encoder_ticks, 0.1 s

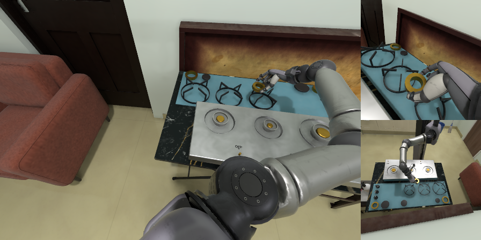R joints 91 121 90 70 -52 -61 -13, 253 -637 858, 31 41 -86, 80 -60 0, 32, tips 12 8 105, 13 68 105, 5 37 53, -8 36 47. Torso joints 632. Base. Head -40 55. Camera 104 -49 1294, 44 -37 -82, -64 -77 0
3081,3423,3069,2849,1451,1356,1896,32,12,8,105,13,68,105,5,37,53,-8,36,47,632,0,0,2048,1593,2674

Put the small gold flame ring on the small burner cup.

3106,3460,3072,2848,1488,1232,1771,16,14,30,102,14,47,101,5,37,53,-8,35,47,632,0,0,2048,1594,2674
